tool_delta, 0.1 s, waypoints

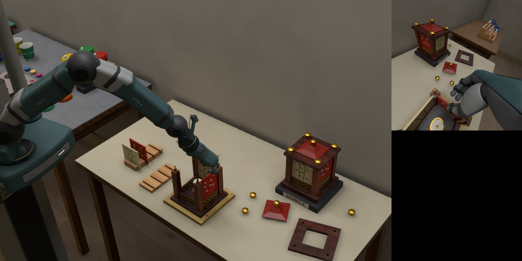R -33 1157 1370, -2 89 45, 78 29 -55, 16, tips 15 32 124, 24 62 125, 6 63 125. Base. Camera 1361, -4 59 81, 100 7 0

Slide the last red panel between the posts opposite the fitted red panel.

R501500499501500500501t500500500i500500500m500501500 B500500500
